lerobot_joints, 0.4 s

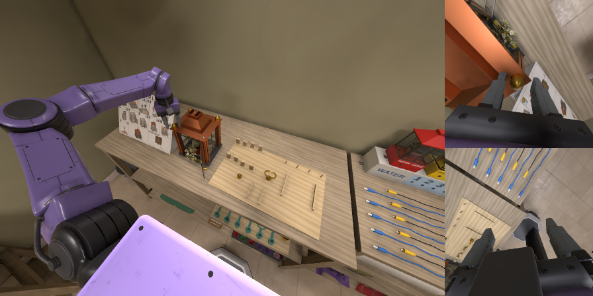R joints 167 17 -22 85 17 -91 48, 462 -478 400, 0 0 -100, -71 -71 0, 94. L joints 140 68 33 89 77 98 -158, 498 479 226, 0 0 -100, -66 75 0, 45. Torso joints 841. Base. Head 26 50. Camera 119 35 693, 58 28 -77, 44 -90 0
{"right_j1.pos": 166.8, "right_j2.pos": 16.8, "right_j3.pos": -22.4, "right_j4.pos": 84.8, "right_j5.pos": 16.7, "right_j6.pos": -91.1, "right_j7.pos": 48.4, "right_grip.pos": 100, "left_j1.pos": 140.2, "left_j2.pos": 68.3, "left_j3.pos": 32.8, "left_j4.pos": 88.5, "left_j5.pos": 76.9, "left_j6.pos": 98.3, "left_j7.pos": -158.3, "left_grip.pos": 47, "t1.pos": 841.5, "forward.pos": 0.0, "left.pos": 0.0, "turn_left.pos": 0.0, "pan.pos": 26.1, "tilt.pos": 50.0}

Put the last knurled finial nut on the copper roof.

{"right_j1.pos": 166.9, "right_j2.pos": 16.7, "right_j3.pos": -22.4, "right_j4.pos": 84.9, "right_j5.pos": 16.7, "right_j6.pos": -91.1, "right_j7.pos": 48.5, "right_grip.pos": 100, "left_j1.pos": 145.4, "left_j2.pos": 67.4, "left_j3.pos": 32.6, "left_j4.pos": 89.7, "left_j5.pos": 76.0, "left_j6.pos": 104.1, "left_j7.pos": -157.9, "left_grip.pos": 48, "t1.pos": 841.5, "forward.pos": 0.1, "left.pos": 0.0, "turn_left.pos": -0.1, "pan.pos": 26.1, "tilt.pos": 50.0}
